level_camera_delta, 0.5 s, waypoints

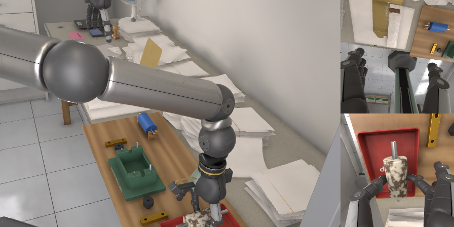R 120 645 572, -1 100 0, -42 0 91, 38, tips 0 -29 145, 23 80 144, 0 26 147, -23 84 143. L -217 406 1176, 0 100 0, 48 0 -88, 126, tips 0 76 145, 23 -74 147, 0 -74 147, -23 -74 147. Base. Camera 726, 3 53 85, 100 -6 0

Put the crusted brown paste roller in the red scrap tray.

R505533498500501500502t500499500i500500500m500501500r500500499 L500500500 B500500500
